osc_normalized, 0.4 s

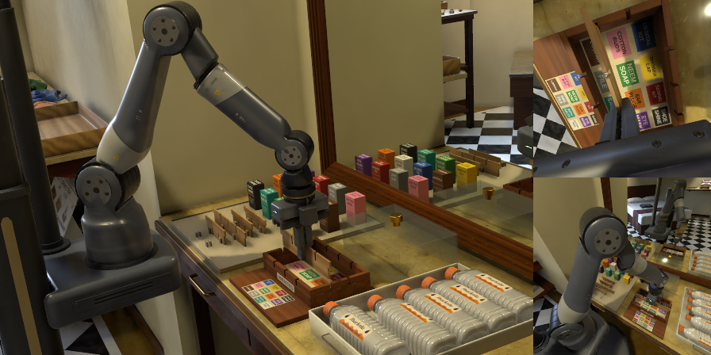R 372 -270 78, 0 0 -100, 100 -7 0, 4. Base. Camera -308 -1479 700, 43 85 -31, 87 -48 -10

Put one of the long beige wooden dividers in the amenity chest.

[-0.007, 0.012, -0.024, 0.000, 0.000, 0.000, 1.00, 0.000, 0.000, 0.000]
